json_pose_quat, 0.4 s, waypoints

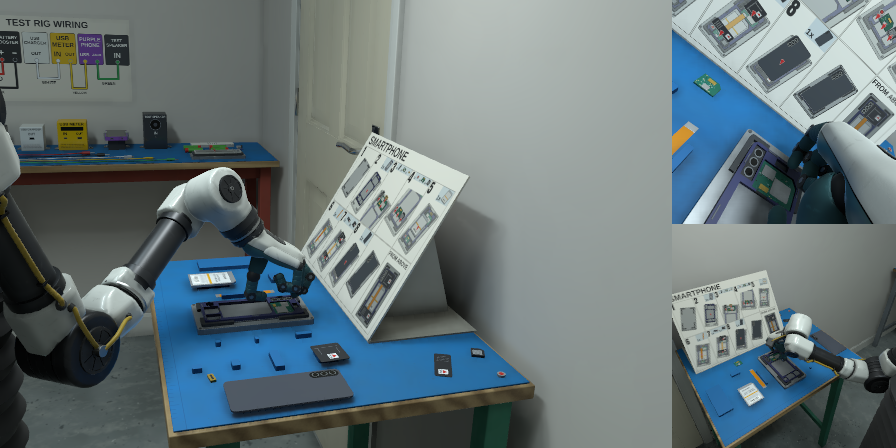R 494 -334 28, 0 -1 -100, 66 -75 1, 25, tips 16 19 107, 16 74 107, 6 43 74, -10 40 66, -22 40 60. Base. Camera -452 -801 480, 89 35 -28, 38 -93 4
{"arm": {"position": [0.494, -0.334, 0.028], "rotation": [0.004, 0.936, 0.351, 0.000], "gripper": 0.025, "thumb": [0.016, 0.019, 0.107], "index": [0.016, 0.074, 0.107], "middle": [0.006, 0.043, 0.074], "ring": [-0.010, 0.040, 0.066], "little": [-0.022, 0.040, 0.060]}, "base": [0.000, 0.000, 0.000]}

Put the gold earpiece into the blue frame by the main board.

{"arm": {"position": [0.454, -0.326, 0.030], "rotation": [0.008, 0.835, 0.550, -0.008], "gripper": 0.012, "thumb": [0.017, 0.025, 0.106], "index": [0.018, 0.062, 0.107], "little": [-0.021, 0.039, 0.059]}}
